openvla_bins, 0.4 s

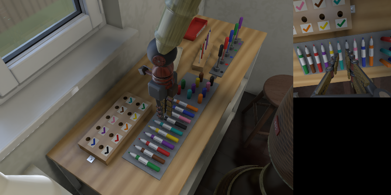R 62 55 844, 7 65 76, 62 -62 47, 19. Camera 755, -6 -65 -76

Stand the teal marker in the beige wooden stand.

125 132 128 128 119 118 37
